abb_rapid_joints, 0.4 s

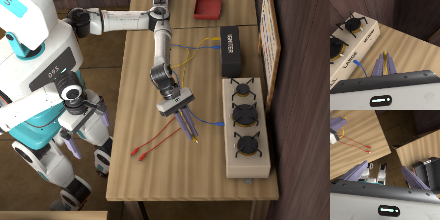R joints 134 28 -105 90 -52 98 -121, 422 -126 318, 0 0 -100, 0 -100 0, 128. L joints 71 48 -74 107 -126 64 42, 596 162 88, 60 -22 -77, -34 -94 1, 13. Torso joints 357. Base. Camera 1108 -529 1430, -40 44 -80, 82 56 -10
T_ROB_R: MoveAbsJ [133.8,28.4,-104.6,90.0,-52.1,97.8,-120.8], vmax, fine, tool0;
T_ROB_R: g_MoveTo 128.0;
T_ROB_L: MoveAbsJ [71.0,48.1,-74.1,107.0,-126.4,63.5,41.6], vmax, fine, tool0;
T_ROB_L: g_MoveTo 12.7;
Set_torso [357.3];
Set_base [0.0,0.0,0.0];

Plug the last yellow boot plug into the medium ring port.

T_ROB_L: MoveAbsJ [73.9,24.2,-74.9,87.3,-143.9,88.0,76.4], vmax, fine, tool0;
T_ROB_L: g_MoveTo 0.0;
Set_base [-0.1,0.0,0.0];
